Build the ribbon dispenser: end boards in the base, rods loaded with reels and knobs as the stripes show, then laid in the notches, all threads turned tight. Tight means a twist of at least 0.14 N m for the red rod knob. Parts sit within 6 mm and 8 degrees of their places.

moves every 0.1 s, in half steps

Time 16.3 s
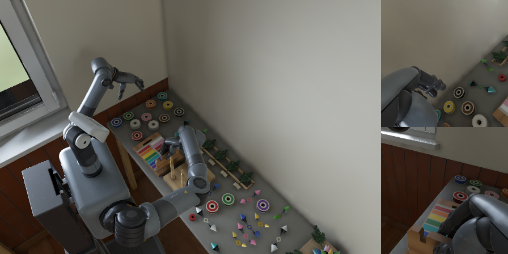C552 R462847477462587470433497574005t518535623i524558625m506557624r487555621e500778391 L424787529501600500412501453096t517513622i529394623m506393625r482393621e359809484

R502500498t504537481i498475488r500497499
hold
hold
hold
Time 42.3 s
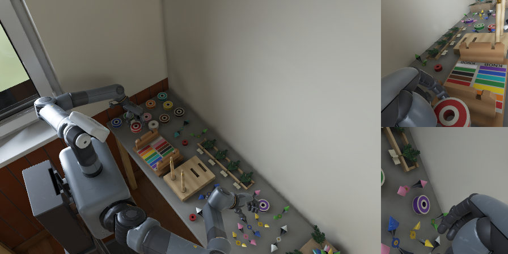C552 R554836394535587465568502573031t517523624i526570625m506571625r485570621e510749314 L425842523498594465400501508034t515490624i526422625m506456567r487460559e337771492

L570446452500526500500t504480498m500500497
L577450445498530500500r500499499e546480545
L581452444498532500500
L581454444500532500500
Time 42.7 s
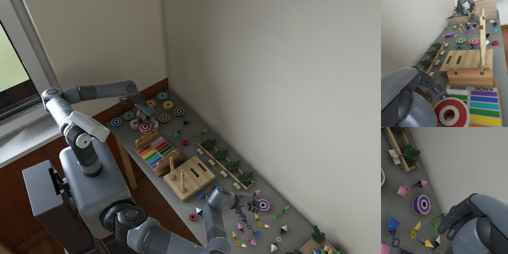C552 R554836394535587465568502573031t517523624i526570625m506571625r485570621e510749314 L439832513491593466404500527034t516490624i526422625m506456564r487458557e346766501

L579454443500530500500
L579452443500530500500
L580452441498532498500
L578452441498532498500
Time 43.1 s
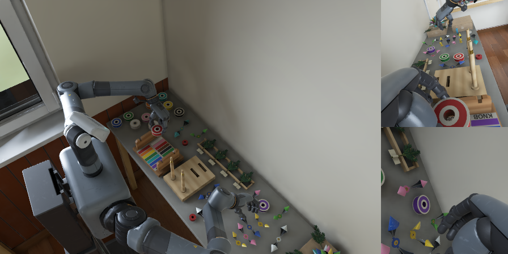C552 R554836394535587465569502573031t517523624i526570625m506571625r485570621e510749314 L456822500482593469413499549034t516490624i526422625m506456564r487458557e362767510

L572452438500530498500
L558454428500528498500
L543454416500528498500
L528454409500530498500
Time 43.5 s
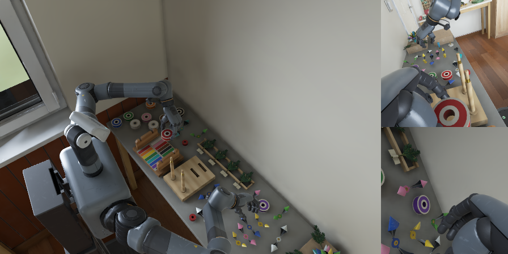C552 R554836394535587464569502573031t517523624i526570625m506571625r485570621e510749314 L470811483475593475429500570034t516490624i526422625m506456564r487458557e379773514

L518456406498530500500
L517460403498528500500
L516468407500526500500
L511492425500520500500
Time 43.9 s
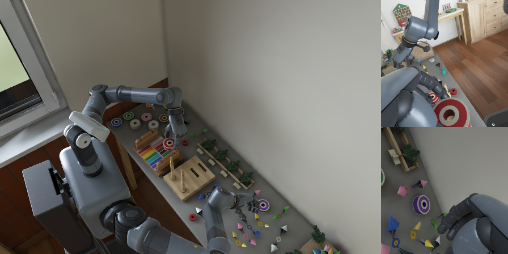C552 R554836394535587464569502573031t517523624i526570625m506571625r485570621e510749314 L474802462470593481446500584034t516490624i526422625m506456564r487458557e394777514

L506518448498514500500t504479498m500499499r500499499
L502538472498508500500
L502546490
L500532498
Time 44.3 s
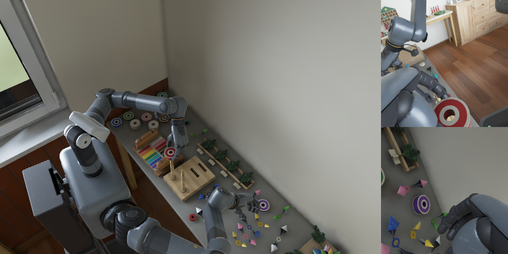C552 R554836394535587465568502573031t517523624i526570625m506571625r485570621e510749314 L475809455468593483452500588035t517490624i526422625m506455563r486457556e398782513

L500510500500500498500
hold
hold
L500508500
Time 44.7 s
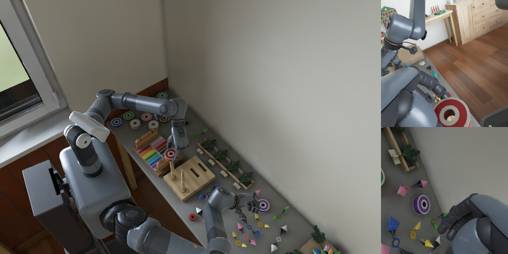C552 R554836394535587465568502573031t517523624i526570625m506571625r485570621e510749314 L475810455469593483452500588035t517490624i526422625m506455563r486457556e398782513

L500518500
L500526500e496502499
L500534500
L500542500
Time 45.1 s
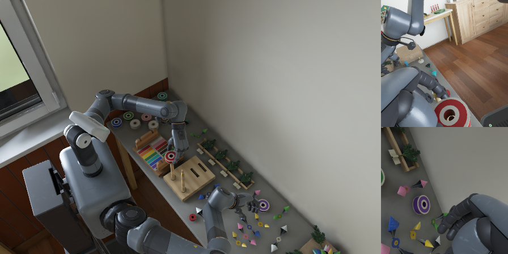C552 R554836394535587465568502573031t517523624i526570625m506571625r485570621e510749314 L475816455469593483452500588035t517490624i526422625m506455563r486457556e397783512

L498550500
L498556500
L500564500
L500572500
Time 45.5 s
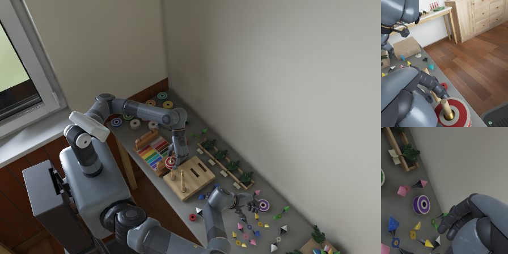C552 R554836394535587465568502573031t517523624i526570625m506571625r485570621e510749314 L475829455469593483452500588035t517490624i526422625m506455563r486457556e396788510

L500578500
L500582500
L500582500
L500574500
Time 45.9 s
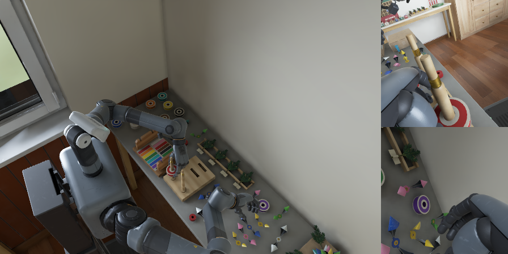C552 R554836394535587465568502573031t517523624i526570625m506571625r485570621e510749314 L475844455468593483452500588035t517490624i526422625m506455563r486457556e395794507

L500564500t503484499i499515498
L500546500t501495500i500505500
L498528500t500501500i500499500
L500512500t500501500i500499500
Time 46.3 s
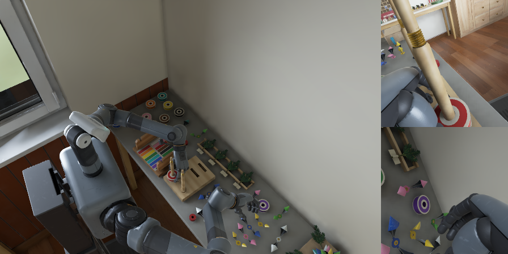C552 R554836394535587465568502573031t517523624i526570625m506571625r485570621e510749314 L475857455469593483452500588036t517491624i526421625m506455563r486457556e396798504

Lt500502500i500499500
L500500500t500502500i500498500
Lt500505500i501493500m500500502r500501502
Lt500507500i501490500m500501506r500501505
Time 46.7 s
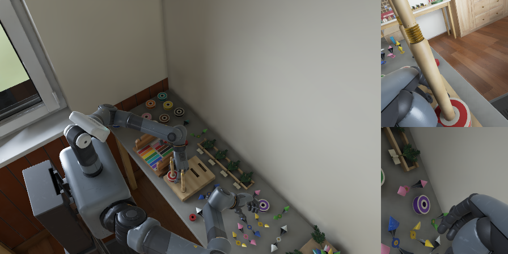C552 R554836394535587465568502573031t517523624i526570625m506571625r485570621e510749314 L475858455469594483452500588041t517494624i527417625m506455564r486457556e396798504

Lt500504500m500502507r500501505
L500496500t500501500m500501507r500501505
L500474500i500499500m500500506r500501505
L500446500r500501505
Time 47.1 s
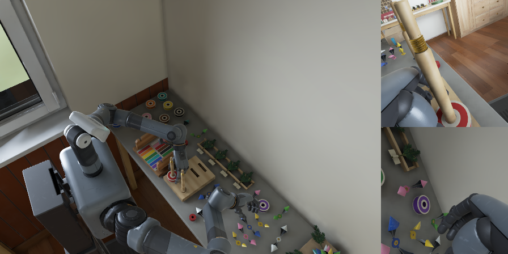C552 R554836394535587465568502573031t517523624i526570625m506571625r485570621e510749314 L475856455469593483452500588048t517498624i528410625m506457572r487459563e395798505

L500420498
L498404500
L500398500
L500396500e507458521
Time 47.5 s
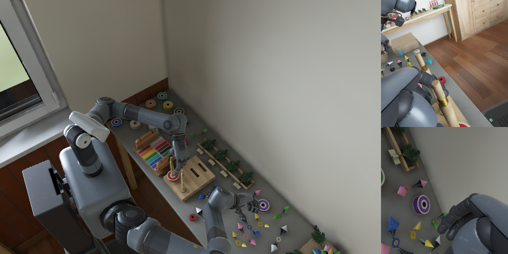C552 R554836394535587465568502573031t517523624i526570625m506571625r485570621e510749314 L475833455469594483452500588048t517498624i528410625m506456574r487460566e395791509

L500396500
L499398504500498500500
L500420512498492500500
L500446524498486500500
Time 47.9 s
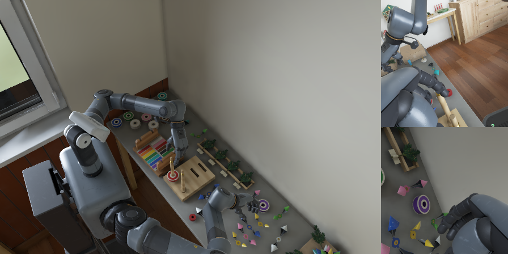C552 R554836394535587465569502573031t517523624i526570625m506571625r485570621e510749314 L475813456471594482448501586048t517498624i528410625m506456574r487460566e395782513

L500478542498478502500
L502502555498470502500
L501516563496466499500
L501520563496464497500
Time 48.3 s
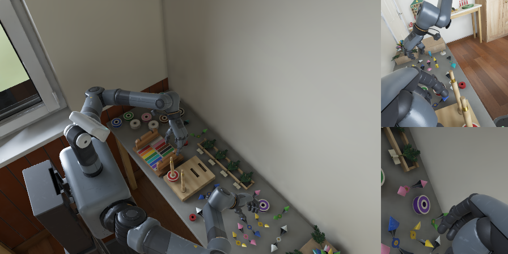C552 R554836394535587465568502573031t517523624i526570625m506571625r485570621e510749314 L475814468476593473430502571048t517498624i528410625m506456574r487460566e386779514

L501522563498464498500
L501522563498464500500
L501524563498462500500
L500524565498462500500
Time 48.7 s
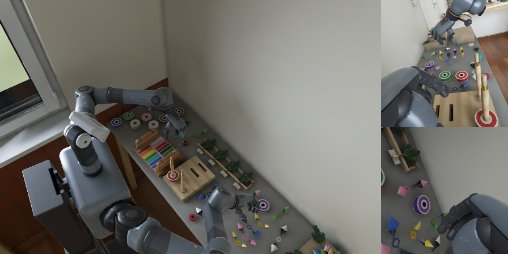C552 R554836394535587465568502573031t517523624i526570625m506571625r485570621e510749314 L476818482485593466413504549048t517498624i528410625m506456574r487460566e375776512

L500522565498464498500e464482495
L501522563498464498500
L501524561498464500500
L499522562498464500500
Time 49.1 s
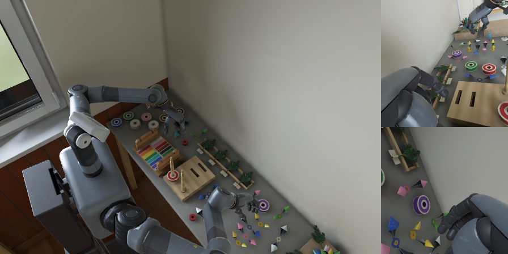C552 R554836394535587465568502573031t517523624i526570625m506571625r485570621e510749314 L477823496496592461403505523048t517498624i528410625m506456574r487460566e368773511

L497522562498462498500
L493522560500464498500
L483522556498464500500
L475522555498462500500
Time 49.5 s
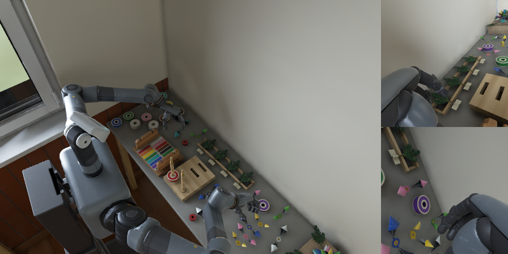C552 R554836394535587465568502573031t517523624i526570625m506571625r485570621e510749314 L476828508507592460400506498048t517498624i528410625m506456574r487460566e362771509

L472524552498462498500e467470489
L470522550498464498500e471470490
L470522550498464500500e475472490
L470522550498464500500e477470490
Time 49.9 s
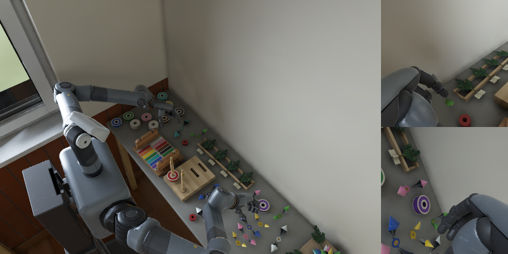C552 R554836394535587465568502573031t517523624i526570625m506571625r485570621e510749314 L469833521520591462406507466048t517498624i528410625m506456574r487460566e355764507

L470522552498464500500e485470494
L468524552498464500500e483480491
L468524550498464498500e480506487
L470522550498464498500
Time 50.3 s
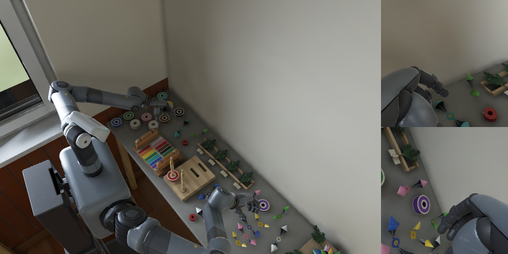C552 R554836394535587465568502573031t517523624i526570625m506571625r485570621e510749314 L463838532531590468419507442048t517498624i528410625m506456574r487460566e352761505

L468522550498462500500
L468524550498462500500
L468524552498462498500
L470522550498462498500
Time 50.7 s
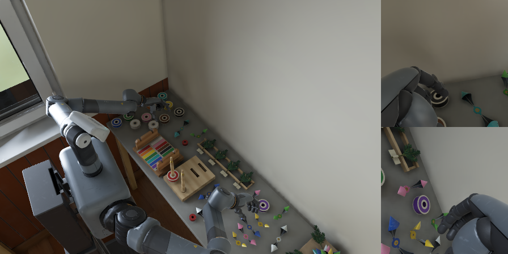C552 R554836394535587465568502573031t517523624i526570625m506571625r485570621e510749314 L456843544540589476439506421048t517498624i528410625m506456574r487460566e345776498

L470522550498464500500
L472522548498464500500
L470522550498462500500
L470522550498462500500
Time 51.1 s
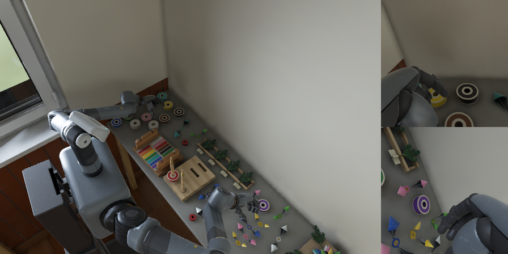C552 R554836394535587465568502573031t517523624i526570625m506571625r485570621e510749314 L450848556545588486463504407048t517498624i528410625m506456574r487460566e345790490

L470522550498464500500
L472522548500464500500
L472522550500464500500
L470524550498462498500
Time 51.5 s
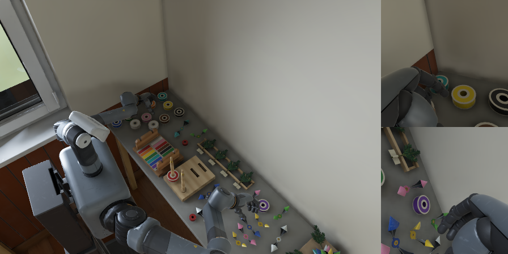C552 R554836394535587465568502573031t517523624i526570625m506571625r485570621e510749314 L444853568548588498490503401048t517498624i528410625m506456574r487460566e350801484

L472524548498462498500
L472522548498464500500e533532493
L472520548498464500500e535526499
L473520546498464500500
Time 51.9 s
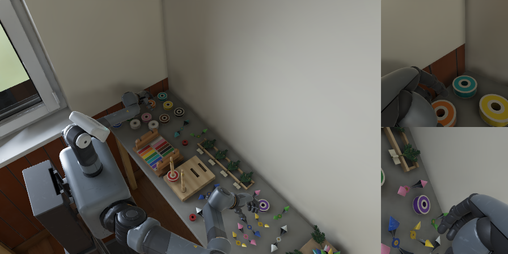C552 R554836394535587465568502573031t517523624i526570625m506571625r485570621e510749314 L437858579548587509518501402048t517498624i528410625m506456574r487460566e357809482

L478518539498470500500
L483512530500478500500
L491506517502488500500
hold
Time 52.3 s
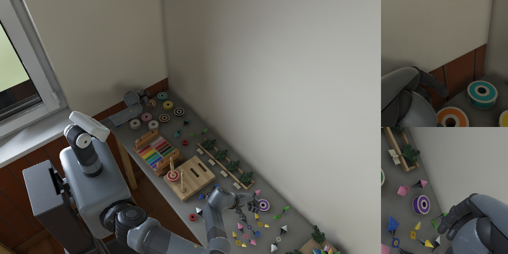C552 R554836394535587465568502573031t517523624i526570625m506571625r485570621e510749314 L435860585547587516531500405048t517498624i528410625m506456574r487460566e363812482

hold
L500508498
L500518500t500499500i500501500
L500524500t500496500i500504500
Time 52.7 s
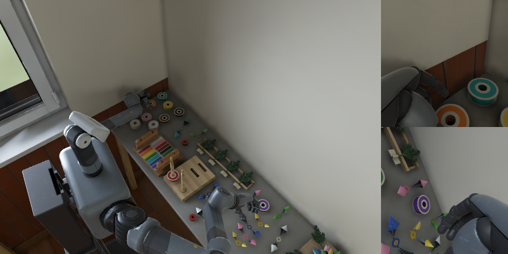C552 R554836394535587465568502573031t517523624i526570625m506571625r485570621e510749314 L435863585547587516531500405048t517497624i527410625m506456574r487460566e364813482

L500524500
L500522500i500504500
L502518500t500497500i500504500
L500512500t500497500i500504500
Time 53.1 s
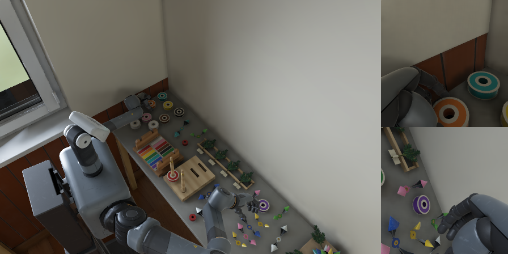C552 R554836394535587465568502573031t517523624i526570625m506571625r485570621e510749314 L435867585547587516531500405042t517494624i527415625m506456574r487460566e366814481

Li500504500
Lt500497500i500504500
Li500504500
Li500504500
Lt500499500
L500496500t500491500i500509499m500500498r500500498
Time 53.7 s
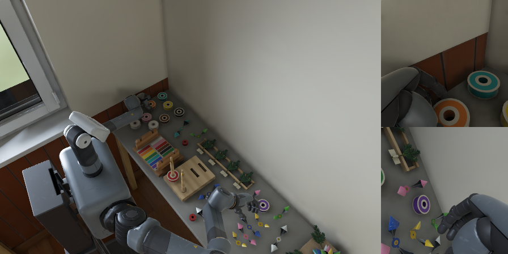C552 R554836394535587465569502573031t517523624i526570625m506571625r485570621e510749314 L435867585547587516531500405038t518493624i527420625m506456574r487460566e366814481

L500476500t500483499i499516497m500500497r500500497
L503450496500502500500t501480498i499518496m500500497
L508438485500510500500t502478498i499520496m500500497r500500497e466476511
L514438474500518500500m500500497r500500497
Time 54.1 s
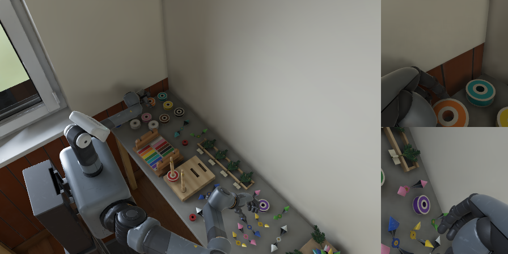C552 R554836394535587465568502573031t517523624i526570625m506571625r485570621e510749314 L435859583547587514528500404035t515491624i526422625m506456571r487459563e362812482

L522448459500526500500m500500497
L530460450500534500500t504479498m500500497r500500497
L533468444498538500500
L533470442498538500500m500500497r500499497
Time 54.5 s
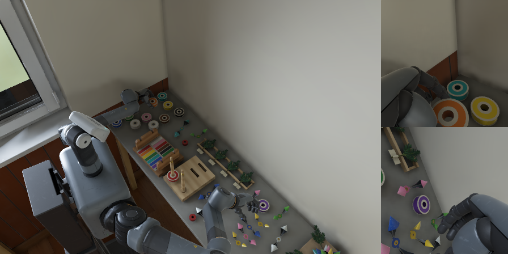C552 R554836394535587465568502573031t517523624i526570625m506571625r485570621e510749314 L441849572549587503505500400035t516491624i526422625m506456567r487459559e353806483

L533472442500538500500
L533472442500538500500e467454517
L535470443498538500500m500499498r500499499
L535470443498538500500
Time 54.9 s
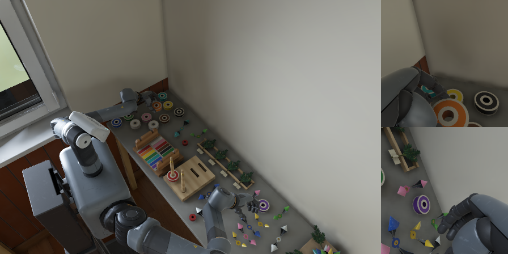C552 R554836394535587465568502573031t517523624i526570625m506571625r485570621e510749314 L449843559547587489477500403035t516491624i526422625m506456565r487458557e346797486

L535470443500540498500
L533470442500540500500
L533470442500538500500
L535470443498538500500
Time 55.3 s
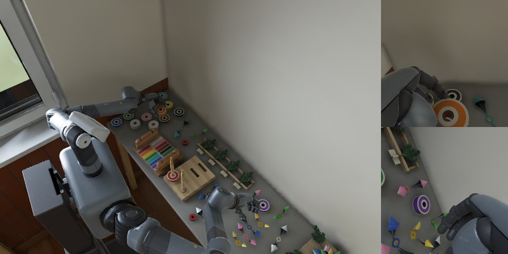C552 R554836394535587465568502573031t517523624i526570625m506571625r485570621e510749314 L456837545542587476449501414036t516491624i526422625m506455564r486458557e344787491

L535470443498538500500
L535470443500538500500
L535470443500538500500
L535470441498538500500
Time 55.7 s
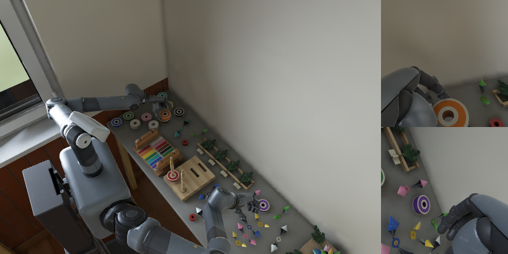C552 R554836394535587465568502573031t517523624i526570625m506571625r485570621e510749314 L463830531533587465427501432036t516491624i526422625m506455564r487458557e346777497

L535472443498536500500t505479498r500499499
L535472443500536500500
L535470443500538500500
L535470443500538500500
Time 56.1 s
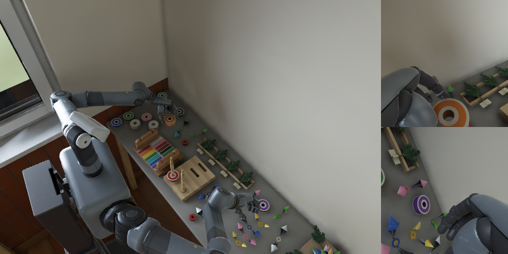C552 R554836394535587465568502573031t517523624i526570625m506571625r485570621e510749314 L470824518522587457411500455036t517491624i526422625m506455564r486457556e351773503

L533470440500538500500
L530470438498538500500e537498522
L524470437498538500500
L514470433500538500500
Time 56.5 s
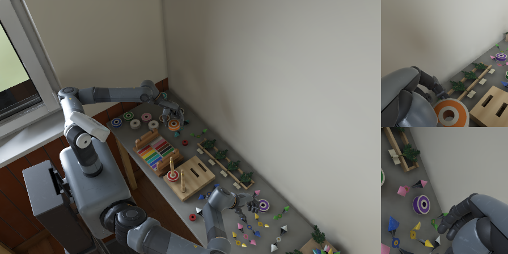C552 R554836394535587465569502573031t517523624i526570625m506571625r485570621e510749314 L476818504508587452401500483036t518491624i526422625m506455564r486457556e359773508

L507470430500538500500
L501472429498536500500
L499470429498536500500
L499470429500538500500
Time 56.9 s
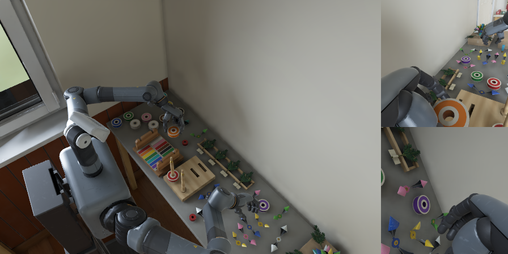C552 R554836394535587465568502573031t517523624i526570625m506571625r485570621e510749314 L476811488495587452401500512036t518491624i526422625m506455564r486457556e365774510

L501472427500538500500
L501472427500538500500
L499470427500538500500
L499470427498538500500
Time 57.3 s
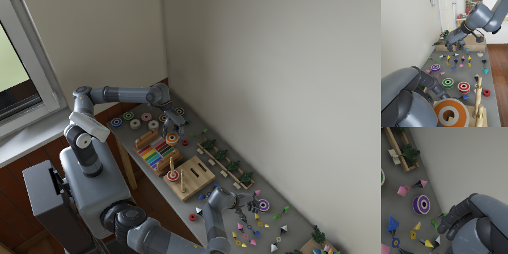C552 R554836394535587464569502573031t517523624i526570625m506571625r485570621e510749314 L475805472481588456408500540036t518491624i526422625m506455564r486457556e375777512

L499474429498536500500
L500480431500534500500
L500502445500528500500
L500526460500520500500t502479497
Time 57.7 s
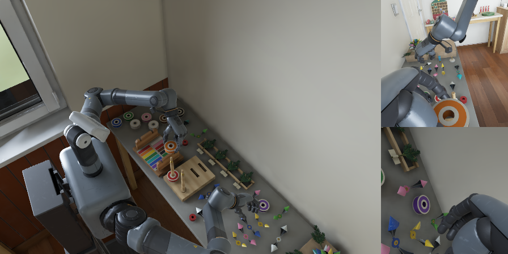C552 R554836394535587465569502573031t517523624i526570625m506571625r485570621e510749314 L474802458470588462422500562036t518491624i526422625m506455564r486457556e386780513

L499544478498510500500
L499548492498504500500
L498532498
hold
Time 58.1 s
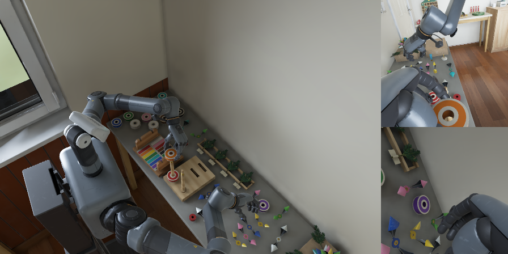C552 R554836394535587465568502573031t517523624i526570625m506571625r485570621e510749314 L474810455468587463425501566036t517491623i526422625m506455564r486457556e388784512

hold
hold
L500508500502500500500
L500516500502500502500
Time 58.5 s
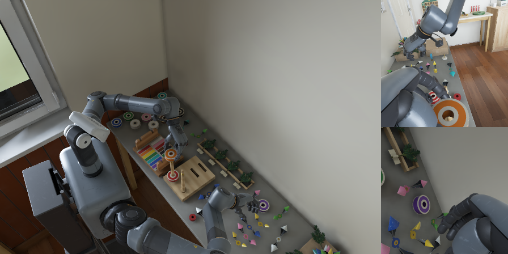C552 R554836394535587465568502573031t517523624i526570625m506571625r485570621e510749314 L474811455468588464425500566036t517491623i526422625m506455564r486457556e387785512

L500524500502500502500
L500530498502500502500
L498538498
L498544500
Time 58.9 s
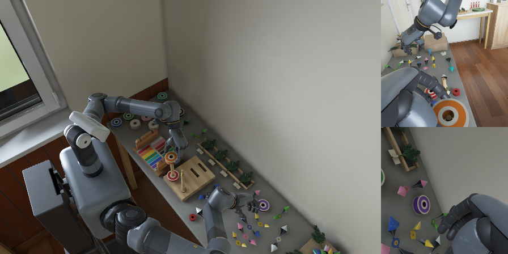C552 R554836394535587465568502573031t517523624i526570625m506571625r485570621e510749314 L474817455467587464425498566036t517491623i526422625m506455564r486457556e387787511

L500552500
L500556500
L500562500
L500568500
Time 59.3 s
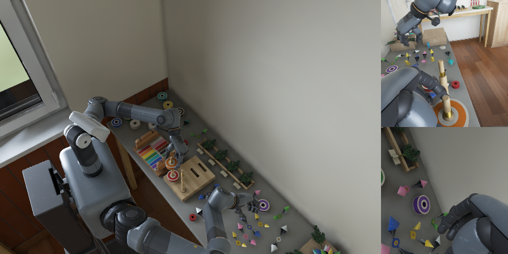C552 R554836394535587465568502573031t517523624i526570625m506571625r485570621e510749314 L474828455467587464425498566036t516491623i526422625m506455564r486457556e386791508

L500574500
L500576500
L500568500
L498556500t503484499i499515498
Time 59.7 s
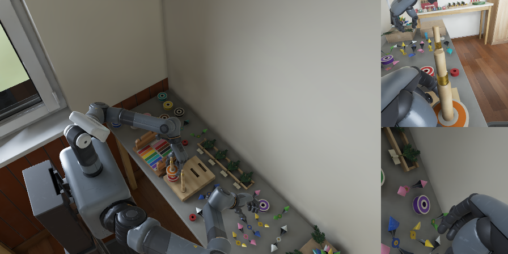C552 R554836394535587465568502573031t517523624i526570625m506571625r485570621e510749314 L474847455466587464425498566036t516491623i526422625m506455564r486457556e386797505

L500540500t501495500i499505500
L500528500t500501500i500499500
Lt500501500
L500502500t500502500i500499500
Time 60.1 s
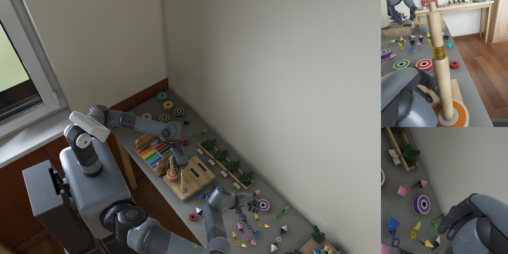C552 R554836394535587465568502573031t517523624i526570625m506571625r485570621e510749314 L474853455467587464425498566039t516493623i527420625m506455564r486457556e387799504

Lt500502500i500498500
Lt500505500i501493500m500500502r500501502
Lt500507500i501491500m500501505r500502506
Lt501503500m500500506r500503506
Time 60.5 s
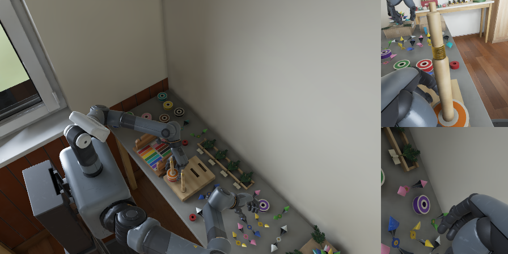C552 R554836394535587465568502573031t517523624i526570625m506571625r485570621e510749314 L474853455467587465425498566046t516497623i527414625m506456566r487458558e387799504

Lm500500506r500502506
L500492500t500499500m500500506r500501505
L500468500r500500504
L500438500m500500503e497472518
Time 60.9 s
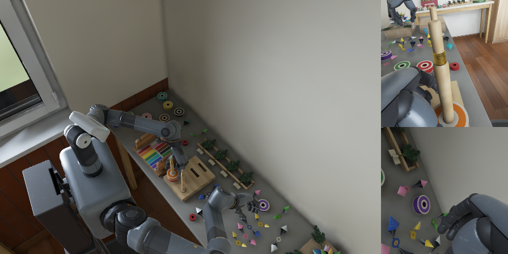C552 R554836394535587465568502573031t517523624i526570625m506571625r485570621e510749314 L474850455467587464425498566048t517498623i527410625m506456573r487460565e386798504

L498412500
L498398500m500500501
L500392500
L502394502
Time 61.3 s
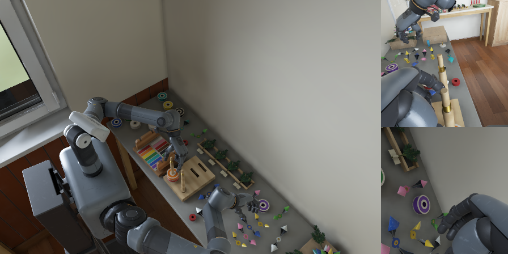C552 R554836394535587465568502573031t517523624i526570625m506571625r485570621e510749314 L474832455467588465425498566048t517498623i527410625m506456575r487460566e386790509

L505402507500496502500
L511418518500492500500
L522440540500484500500
L535460562500474502500
